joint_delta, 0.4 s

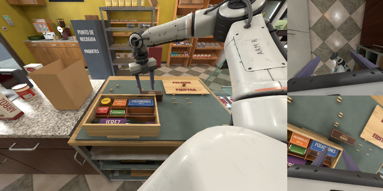R joints -44 138 36 87 -61 82 50, 482 -369 153, -7 -14 -99, -40 -90 16, 62. L joints 116 118 -99 132 -89 109 -104, 216 466 94, 0 0 -100, 87 -50 0, 128. Torso joints 370. Base. Head -40 38. Camera 136 -55 471, 60 -51 -62, -64 -77 0

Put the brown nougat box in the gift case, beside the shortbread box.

R491491455420568488792500 L500500499500499499500500 B500500500
